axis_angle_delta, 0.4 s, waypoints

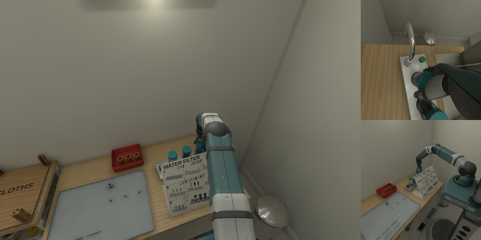R 705 -194 133, 45 41 -80, -58 -55 -61, 70, tips 13 41 125, 24 123 116, 4 129 120. Base. Camera 22 147 940, 74 -25 -62, -32 -95 0

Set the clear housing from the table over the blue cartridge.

position: 0.5 -2.4 -0.2; rotation: 0.01 0.01 -1.00 46.3; gripper: 5.5; thumb: -0.1 1.2 -0.5; index: -0.2 -0.3 0.2; middle: 0.0 -0.2 0.1
base: 0.0 0.0 0.0
